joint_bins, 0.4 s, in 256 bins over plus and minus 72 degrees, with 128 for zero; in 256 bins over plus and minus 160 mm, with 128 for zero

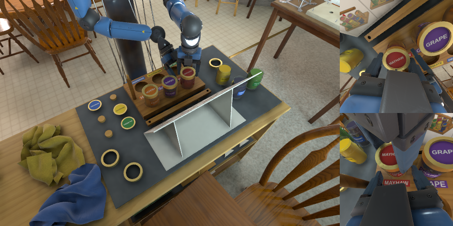R joints -52 -6 91 -43 -50 60, 449 60 76, 78 13 -62, 17 -99 0, 81. L joints -20 12 93 0 -106 -22, 482 67 121, 0 0 -100, -67 -74 0, 71. Torso joints 777. Base. Camera 974 -312 723, -48 26 -84, 53 85 -4

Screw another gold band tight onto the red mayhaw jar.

128 128 128 128 128 128 221 128 128 127 128 129 119 167 128 128 128 128
